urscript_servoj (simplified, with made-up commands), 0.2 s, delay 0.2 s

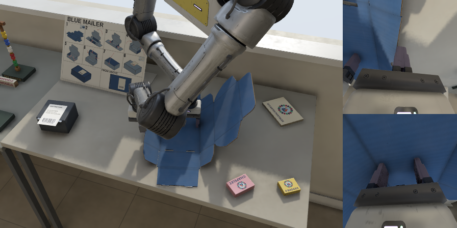R joints 6 26 -100 98 2 -71 43, 30 -75 795, 0 0 -100, 83 -56 0, 62. L joints 40 -4 -117 79 40 -67 -18, 214 -105 836, 1 0 -100, 82 -57 1, 0. Torso joints 594. Base. Camera 558 761 1778, -35 -64 -69, -87 49 -2
right: servoj([0.1101, 0.4488, -1.7522, 1.7018, 0.0336, -1.2396, 0.7478])
right: rq_move(86)
left: servoj([0.7059, -0.0705, -2.0478, 1.3702, 0.6988, -1.1635, -0.3211])
left: rq_move(255)
set_torso([0.594])
set_base([0.000, 0.000, 0.0000])

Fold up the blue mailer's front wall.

right: servoj([0.1093, 0.4460, -1.7487, 1.6769, 0.0368, -1.2169, 0.7498])
right: rq_move(82)
left: servoj([0.6999, 0.0038, -2.0733, 1.5717, 0.6523, -1.2526, -0.2220])
left: rq_move(254)
set_torso([0.593])
